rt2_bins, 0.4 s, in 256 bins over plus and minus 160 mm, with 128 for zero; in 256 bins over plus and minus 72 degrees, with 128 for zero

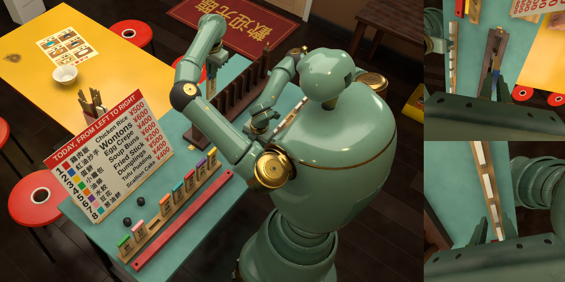R 293 28 876, 0 0 -100, -98 -18 0, 31. L 523 57 1115, 0 0 -100, 98 18 1, 11. Base. Camera -263 747 2119, 45 -39 -80, -66 -75 1

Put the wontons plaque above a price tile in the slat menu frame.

0 127 128 123 128 128 128 184 126 128 113 128 128 128 255 128 128 128
